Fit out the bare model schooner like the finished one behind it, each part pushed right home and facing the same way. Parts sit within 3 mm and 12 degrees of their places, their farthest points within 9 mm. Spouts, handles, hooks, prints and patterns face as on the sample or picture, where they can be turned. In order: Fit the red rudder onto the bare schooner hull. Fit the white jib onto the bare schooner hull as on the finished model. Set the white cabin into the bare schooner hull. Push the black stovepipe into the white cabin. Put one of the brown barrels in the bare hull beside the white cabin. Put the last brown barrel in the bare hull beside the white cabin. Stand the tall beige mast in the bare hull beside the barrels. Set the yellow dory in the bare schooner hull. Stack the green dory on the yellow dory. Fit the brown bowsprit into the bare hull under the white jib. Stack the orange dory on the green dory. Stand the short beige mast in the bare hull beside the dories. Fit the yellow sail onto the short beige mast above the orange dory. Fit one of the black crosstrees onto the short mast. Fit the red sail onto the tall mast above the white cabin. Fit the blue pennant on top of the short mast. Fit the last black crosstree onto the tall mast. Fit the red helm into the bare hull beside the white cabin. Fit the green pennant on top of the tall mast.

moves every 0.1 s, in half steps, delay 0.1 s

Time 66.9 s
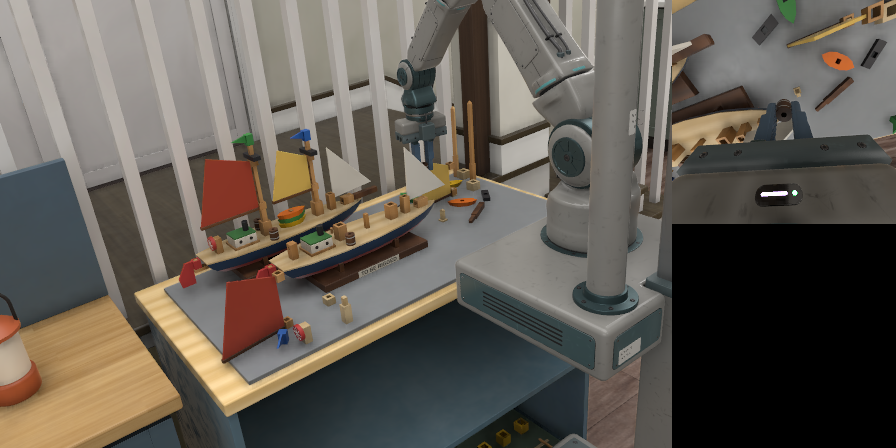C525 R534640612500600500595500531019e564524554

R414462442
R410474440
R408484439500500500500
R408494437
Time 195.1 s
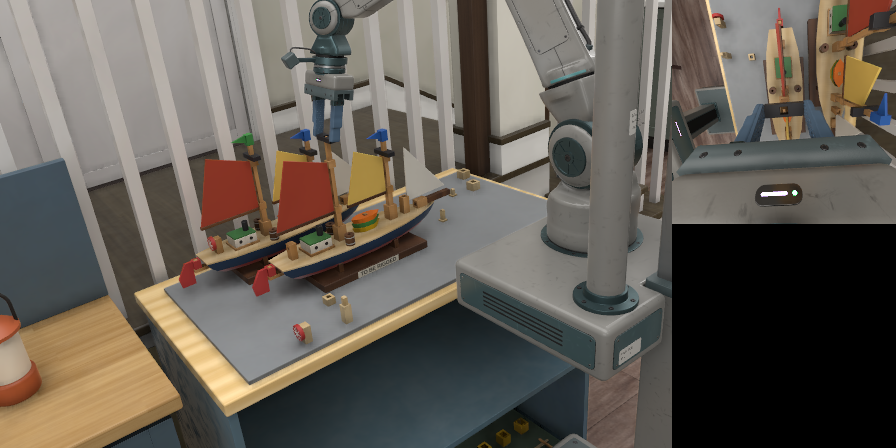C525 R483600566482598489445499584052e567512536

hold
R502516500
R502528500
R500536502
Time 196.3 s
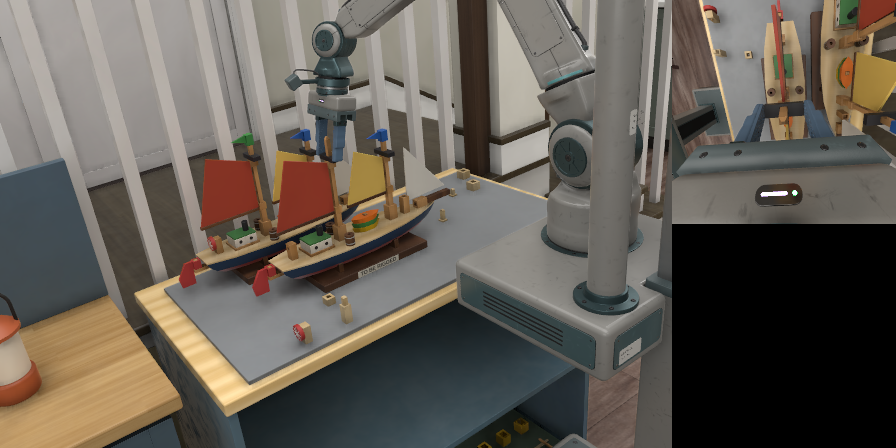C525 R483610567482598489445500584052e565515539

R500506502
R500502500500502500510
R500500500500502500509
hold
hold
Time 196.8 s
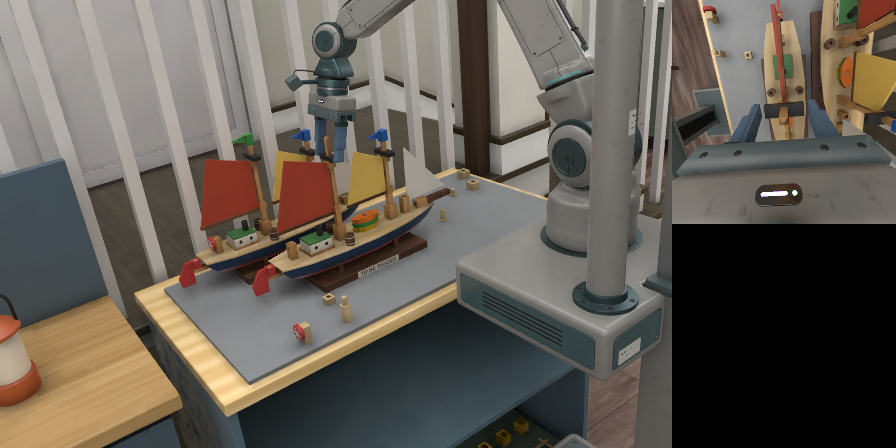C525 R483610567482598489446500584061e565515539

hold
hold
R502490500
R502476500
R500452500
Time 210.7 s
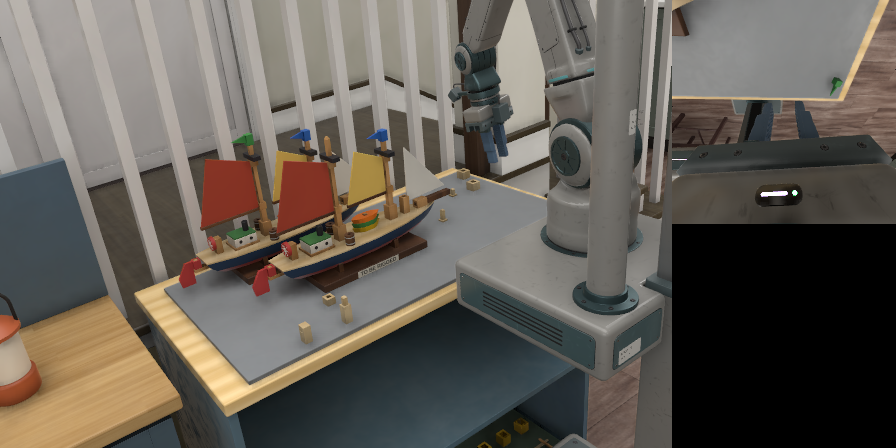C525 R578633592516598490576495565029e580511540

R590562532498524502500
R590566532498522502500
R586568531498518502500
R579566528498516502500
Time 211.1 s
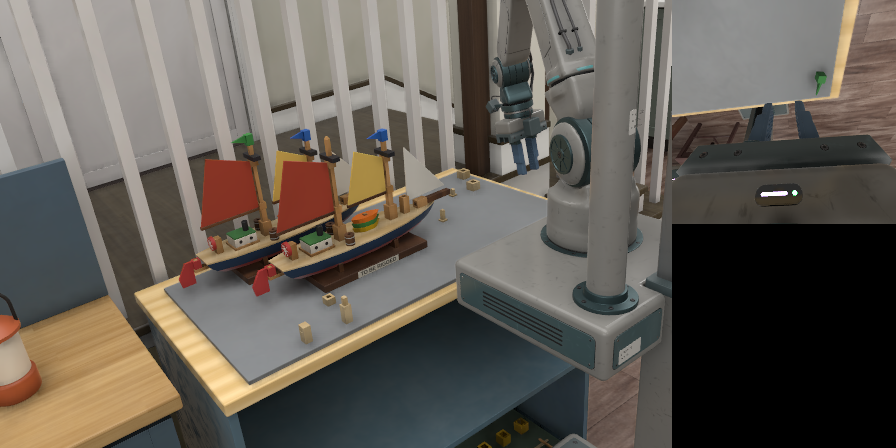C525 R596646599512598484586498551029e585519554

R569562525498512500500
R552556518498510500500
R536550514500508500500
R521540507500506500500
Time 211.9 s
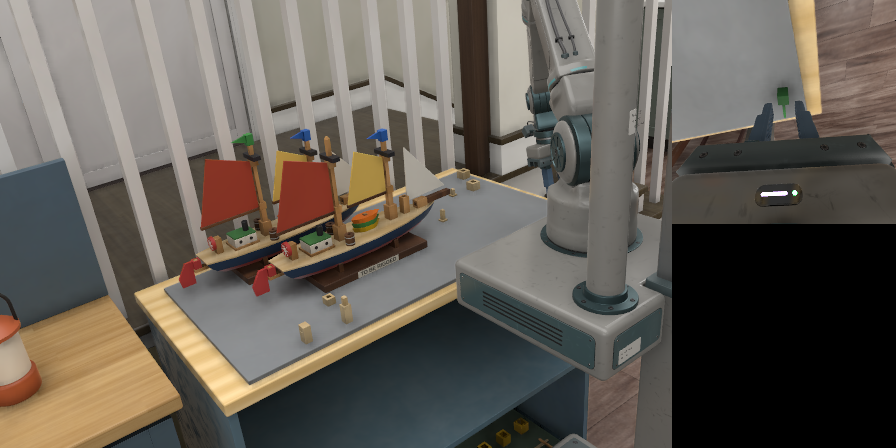C525 R613665605509598481592499540029e593533572

hold
R498504498500502500500
R498510500500504500500
R498518500
R500526500
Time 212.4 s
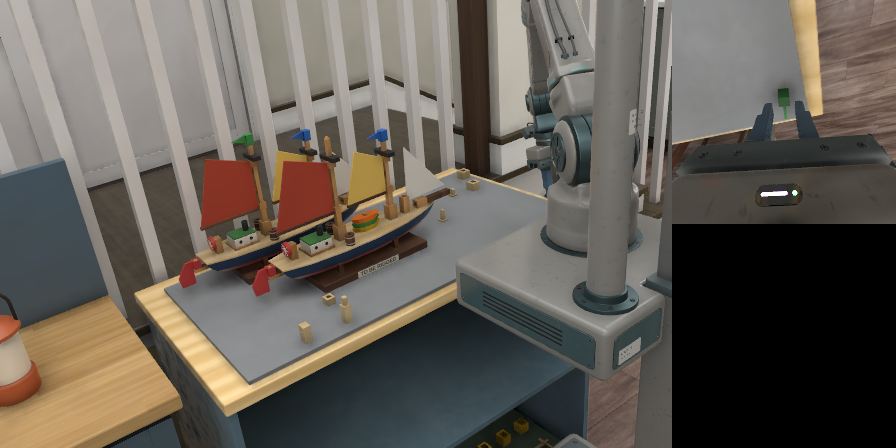C525 R613666605509598481592499539029e593534572

R500530500
R500530500
R500520500
R500512500
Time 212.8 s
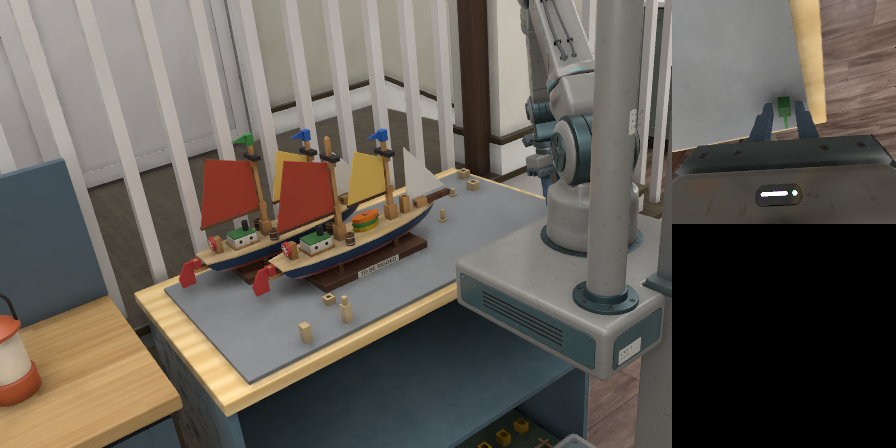C525 R613672605509598481592499539029e593537575

hold
hold
R500500500
R500500500500500500471
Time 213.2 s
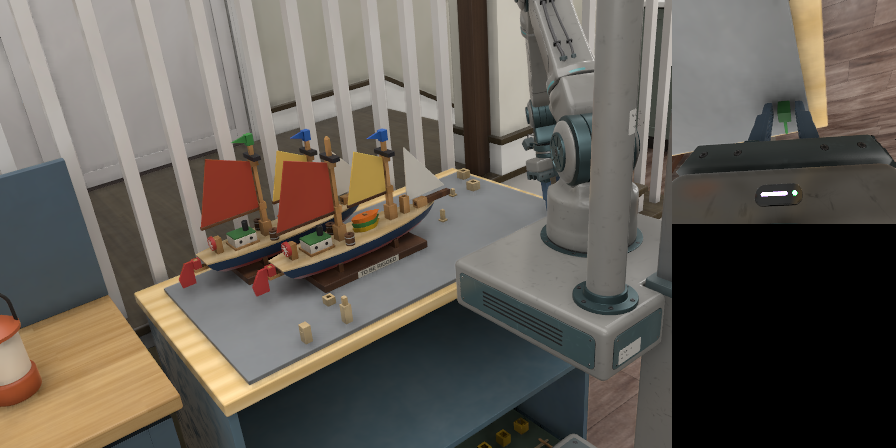C525 R613673605509598481592499539029e593539576

hold
hold
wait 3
R500488500
R498474498
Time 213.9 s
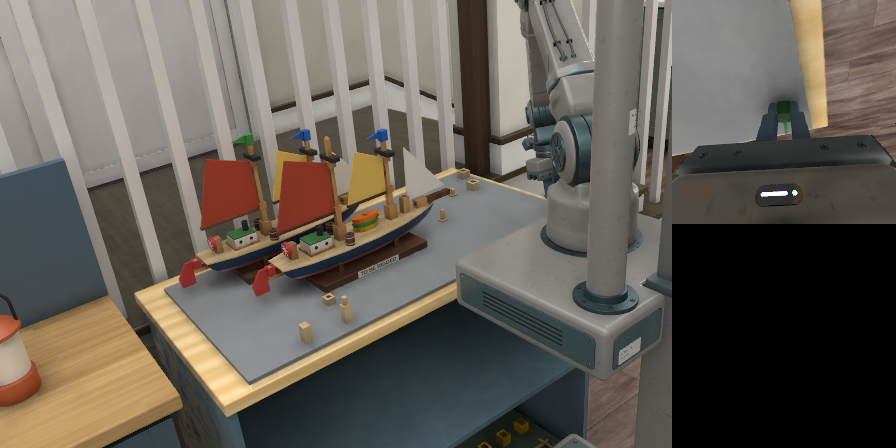C525 R613673605509598481592499539016e593539576

R490452497500504500500
R479434493500508500500
R459416490502512500500
R442410483502516500500
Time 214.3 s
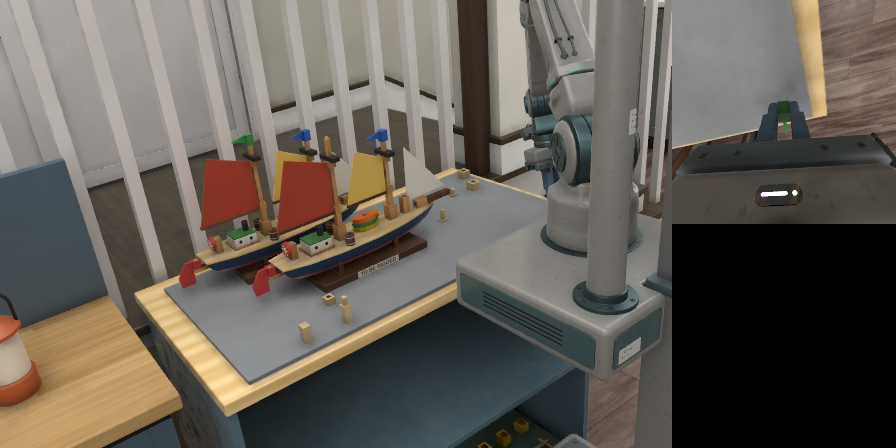C525 R611665605508598481593499536016e592533571

R429412477502518500500
R421418476500520500500
R415422475502524500500
R411426474502526500500
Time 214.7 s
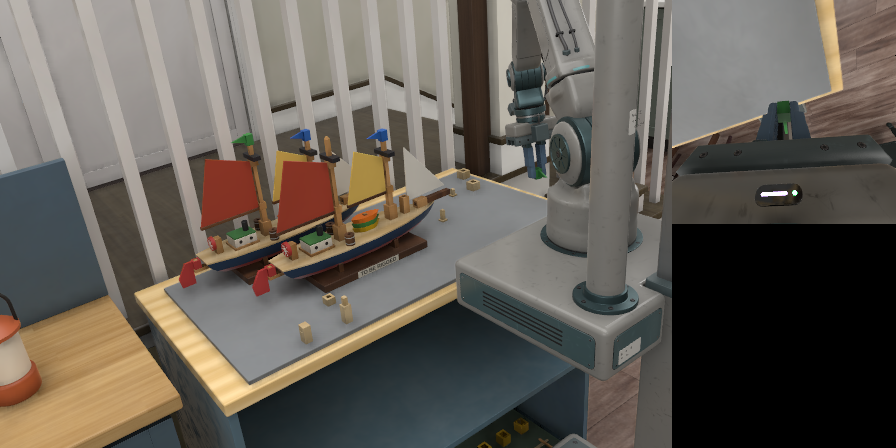C525 R598647601506598482597499525016e586520557

R409430472502530500500
R407432472502532502500
R405434471502534502500
R403436471502538502500
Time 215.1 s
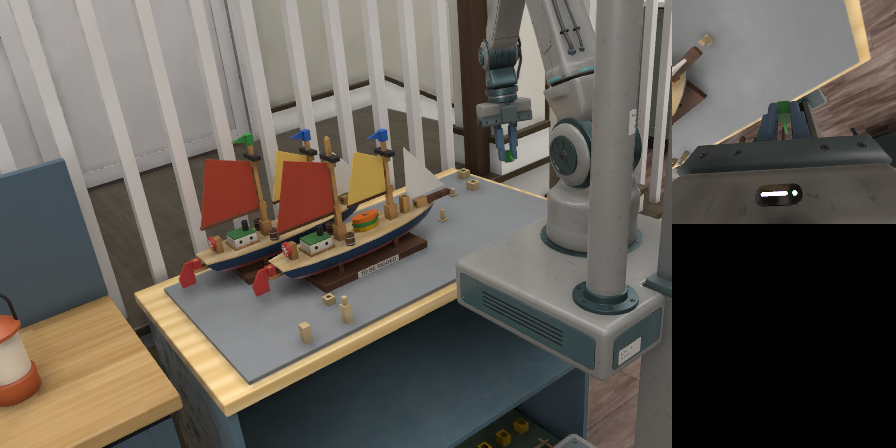C525 R579633595502598483600498505016e580512543

R403440471500540500500
R405444473500540502500
R405446473500540502500
R405448471500540502500
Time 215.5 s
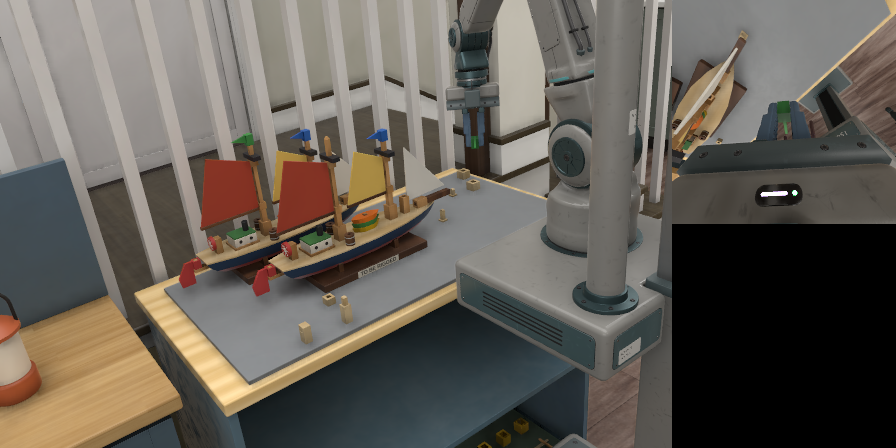C525 R560620589497599484598499478016e578508531

R403448471500540502500
R401448471500540502500
R399448470498538502500
R395450470498538502500
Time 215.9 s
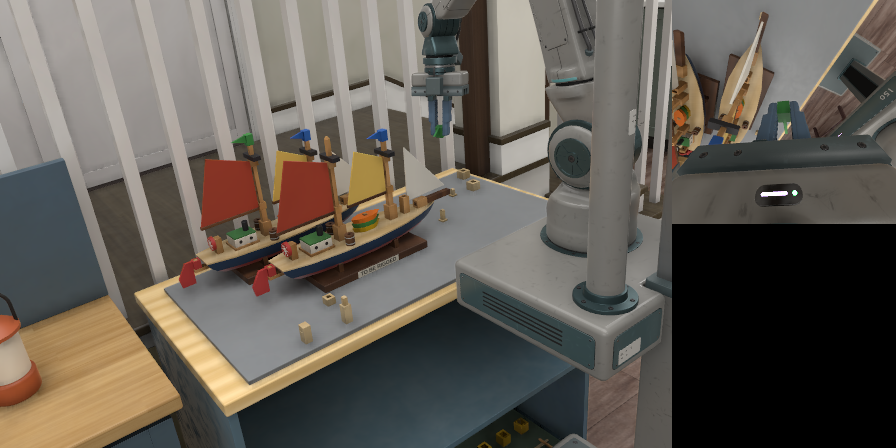C525 R540610584492599486588500452016e578506524

R395454470497534504500
R396454468497532504500
R396456468498528502500
R394460468498526502500
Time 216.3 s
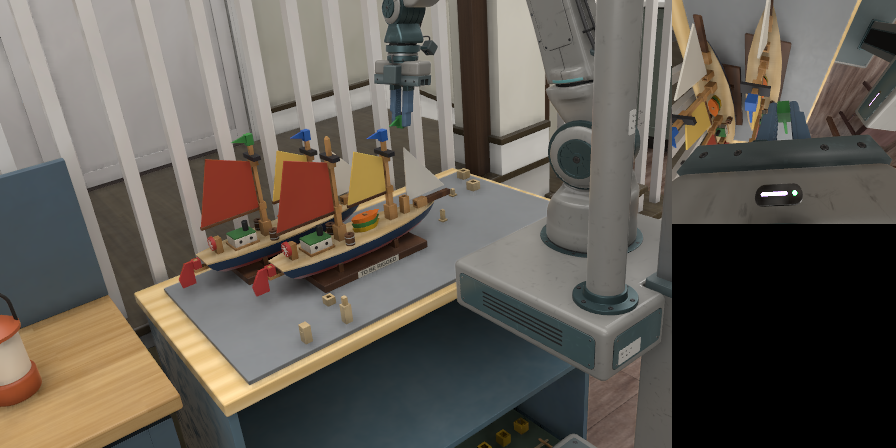C525 R519600577487598487574500432016e575506521

R391464469498522502500
R394468468498518502500
R403478471498514502500
R415490473500512502500
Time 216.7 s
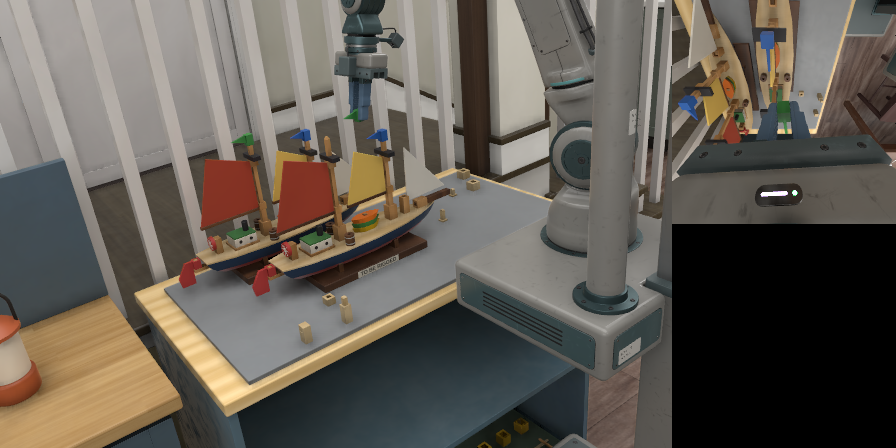C525 R498592571485598488562500421016e568507521

R434504482500510502500
R453516487500508502500
R477522494
R492520497
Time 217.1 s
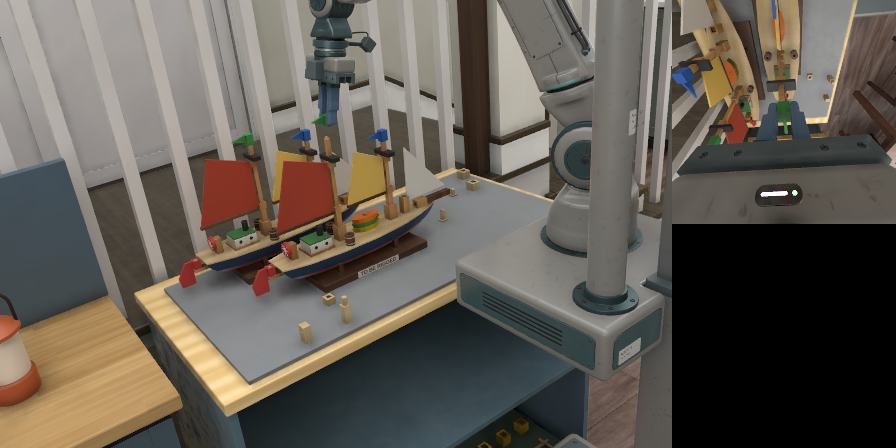C525 R484592567484598488556500417016e561510522

hold
hold
hold
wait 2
R500504502
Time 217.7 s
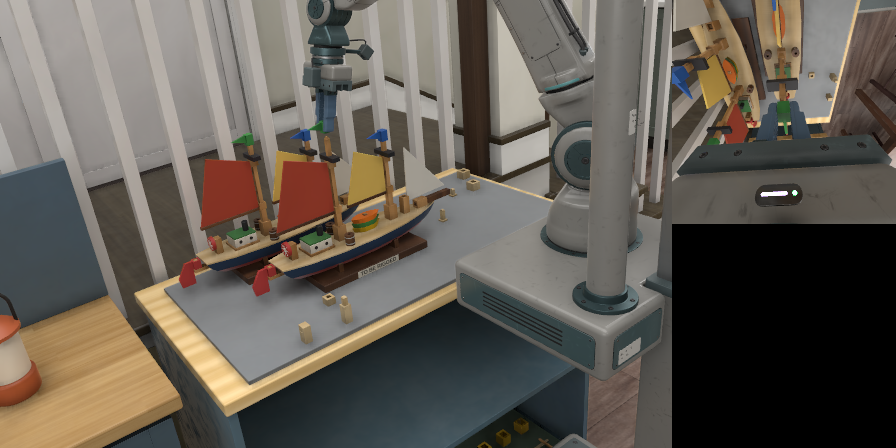C525 R483595566483598488555500417016e560510522

R500508502498500502500
R500508502
R502506502
R502510500
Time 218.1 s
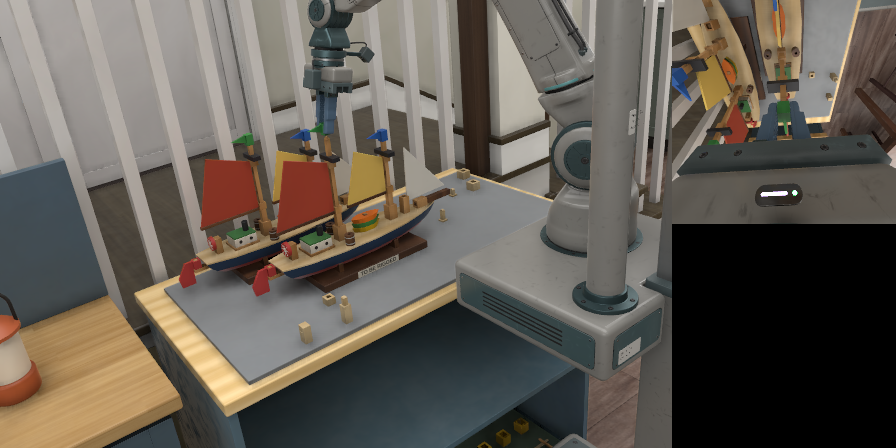C525 R483596567482598487555499417016e559511523

R500516500
R500518500
R500518500
hold
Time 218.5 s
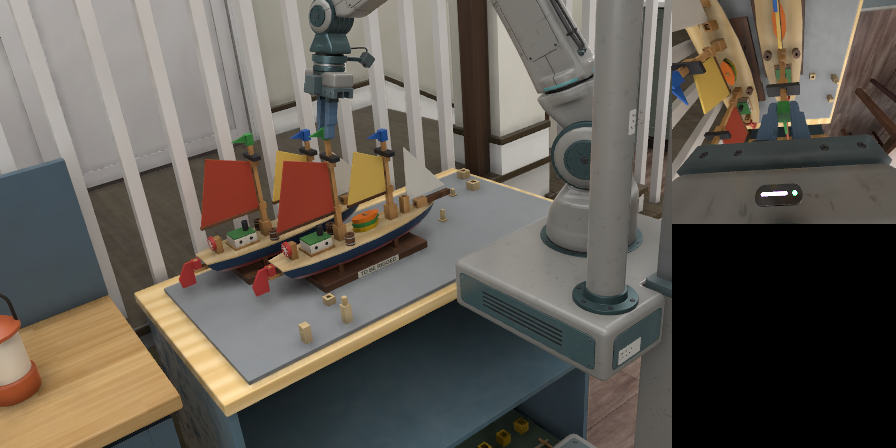C525 R483599567482598487556499417016e559511523

R500508500
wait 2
R500504500
R500506500500502498500
R498510500
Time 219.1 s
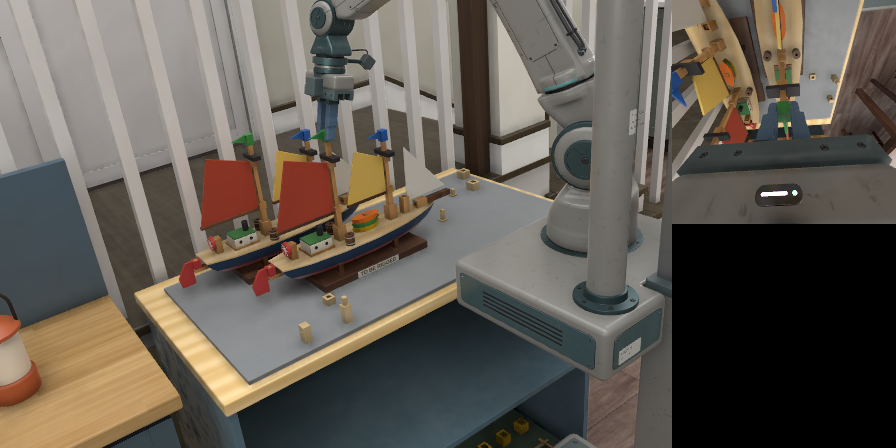C525 R483600567482598487555499417016e559511524

R498516500
R498522500500502500500
R500520500
R500514500
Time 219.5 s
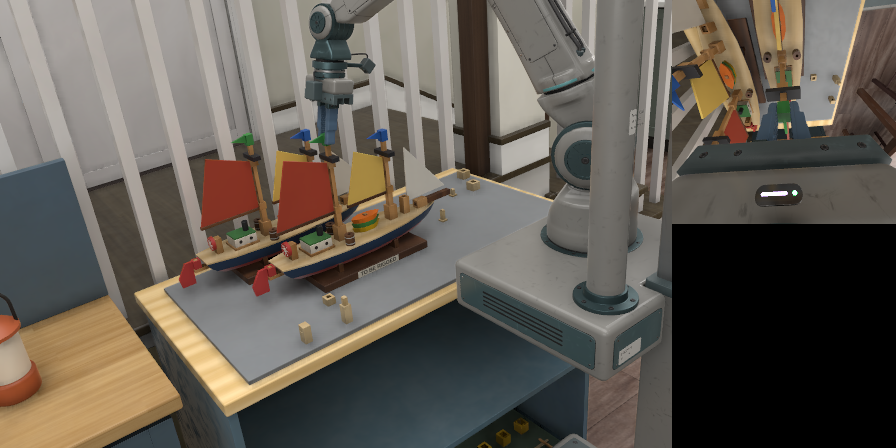C525 R482602567482598488554499416016e558512524

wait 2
R500506500
R500502500500500500510
R500500500500500500509
hold
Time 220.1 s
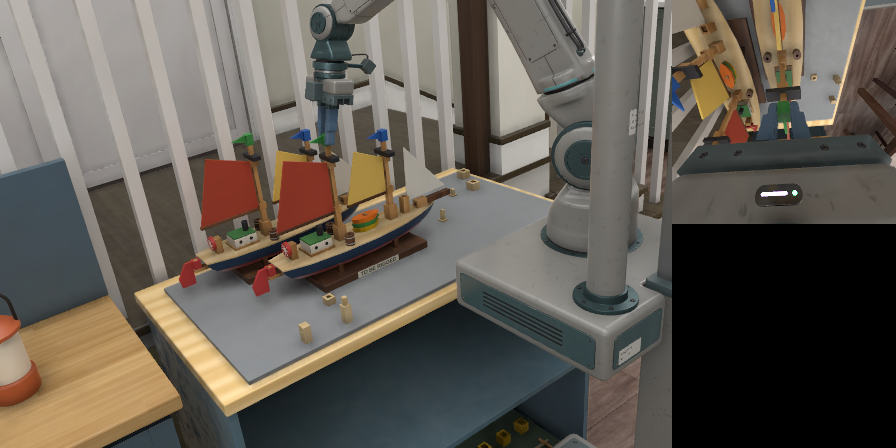C525 R482602567482598488554500416021e558512524

hold
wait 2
R500492500
R500480500
R502460500
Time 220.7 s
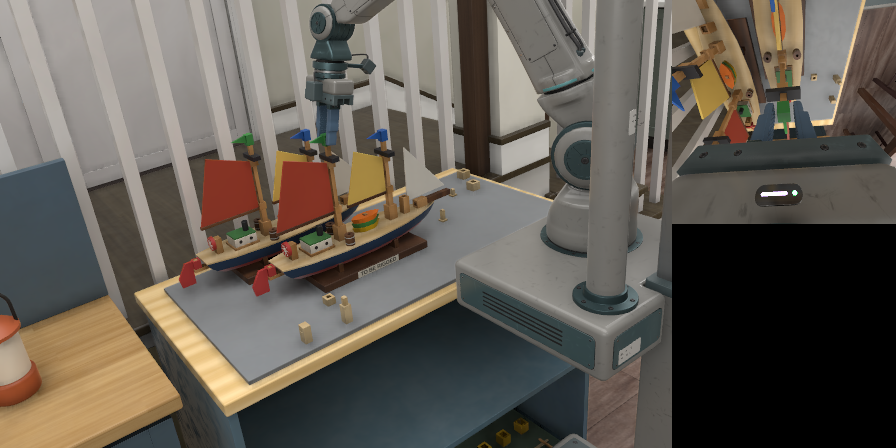C525 R482602567482598488554500416025e558512524

R505444497
R522440487
R543448472
R565460457
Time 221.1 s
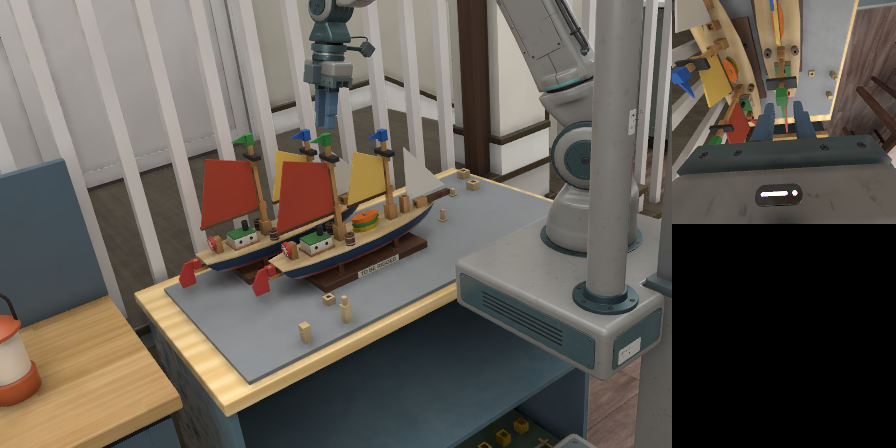C525 R484592566482598488554500416025e562509521

R577468447500500500540
R583480446500500500540
R581488448500500500540
R572498452
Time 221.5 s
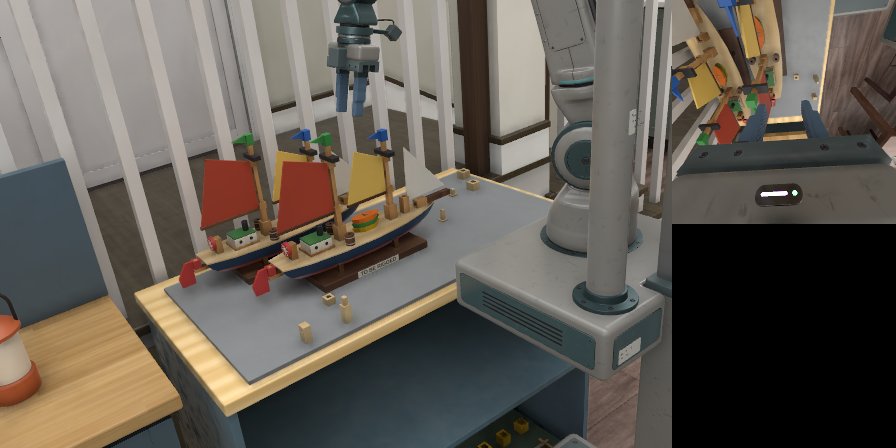C525 R498585556481598488554500416061e577504512

R561504459
R547514469
R534518479
R520518487
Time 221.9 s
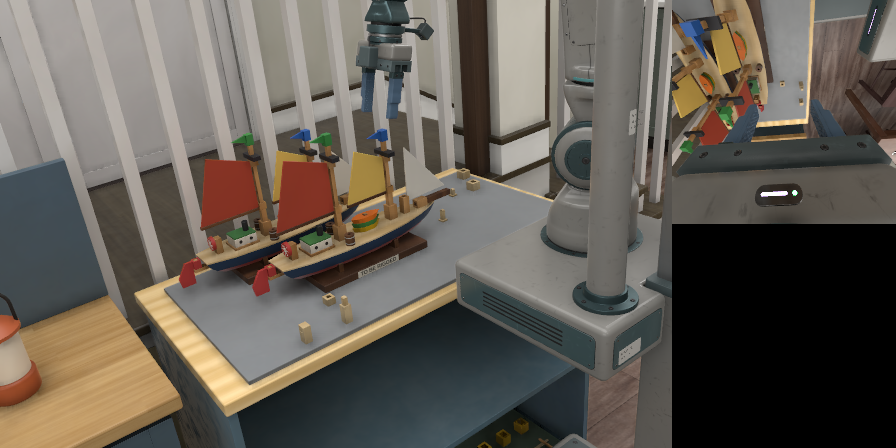C525 R511586548481598489554500416070e589502504

R509514493
R502508498
hold
hold
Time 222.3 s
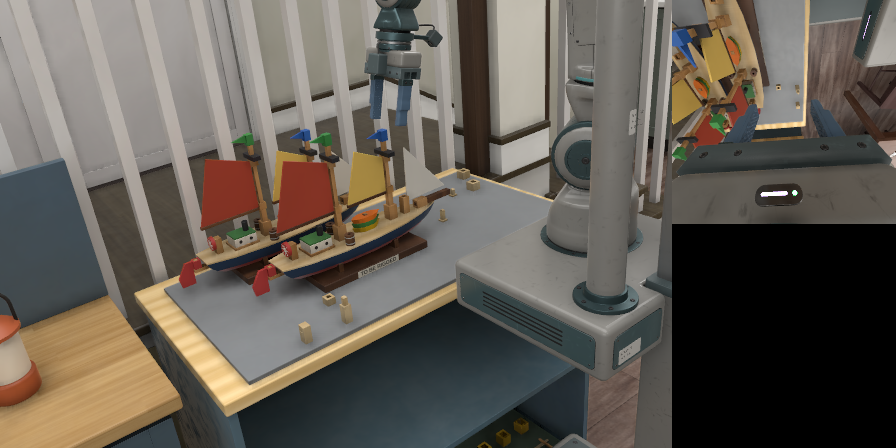C525 R514589546482598488554500416070e591502503

hold
hold
hold
hold
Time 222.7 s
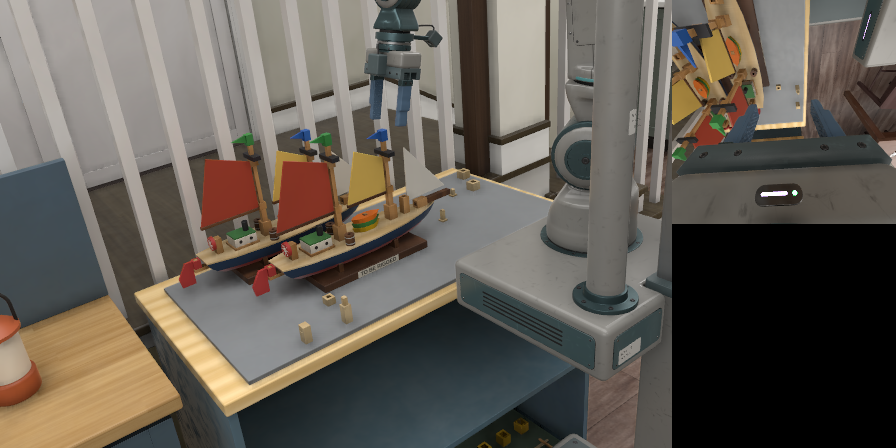C525 R514589546482598488554500416070e591502503

hold
hold
hold
hold
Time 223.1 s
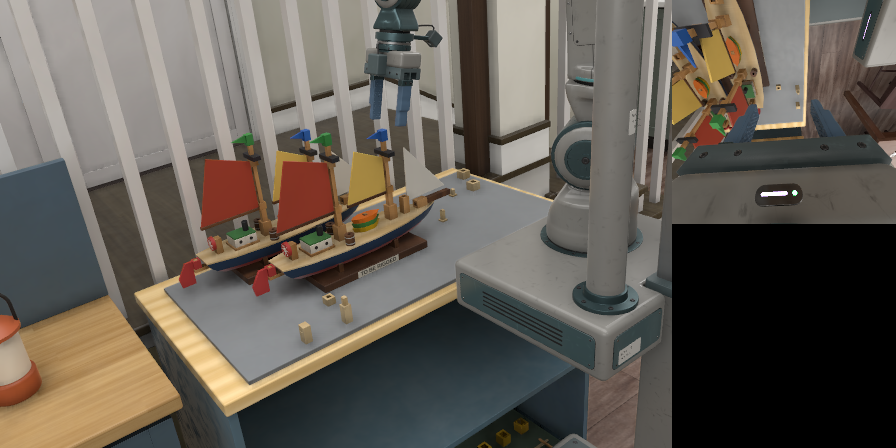C525 R514589546482598488554500416070e591502503

done
